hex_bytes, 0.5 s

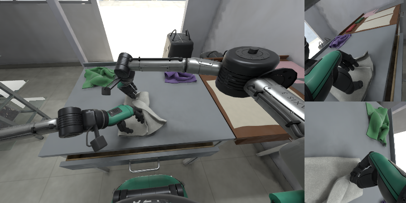R -98 419 375, 40 91 1, -73 31 61, 0, tips 14 36 125, 19 50 125, 4 52 126, -13 47 122, -27 49 110. L -61 404 203, 34 94 2, -64 25 -72, 39, tips 14 -18 124, 22 -74 127, 4 -71 126, -13 -75 122, -29 -74 110. Base. Head -5 42. Camera 1265, 1 77 63, 100 -1 0

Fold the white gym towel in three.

800800800800800800FFF8008008008008008008008008008008008008008008009A050D8DD6CE61858C82380F7FE7FD7F48068017FB7D18047F77E78017FB7F3800800800800800800
